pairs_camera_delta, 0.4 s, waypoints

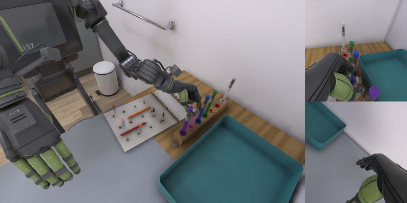R -203 111 337, -2 69 73, 70 53 -48, 96, tips 15 -12 123, 21 106 124, 4 106 125, -13 107 122, -28 104 102. L 156 32 558, 41 89 19, -77 45 -46, 11, tips 16 -29 124, 15 -66 125, 7 -43 69, -10 -40 62, -22 -40 56. Base. Camera 570, 2 -69 -73

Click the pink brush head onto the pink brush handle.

R: position x=+0 y=+0 z=+0 rotation rx=+0.0 ry=+0.1 rz=-0.1 | L: position x=+1 y=+0 z=-2 rotation rx=+5.5 ry=-4.9 rz=+1.9 grip=+1 thumb thumb_x=-1 thumb_y=+0 thumb_z=+0 index index_x=+0 index_y=+0 index_z=+0 middle middle_x=+0 middle_y=+0 middle_z=+3 ring ring_x=+0 ring_y=+1 ring_z=+3 little little_x=+0 little_y=-1 little_z=+1 | base forward=+0 left=+0 turn_left=+0.0
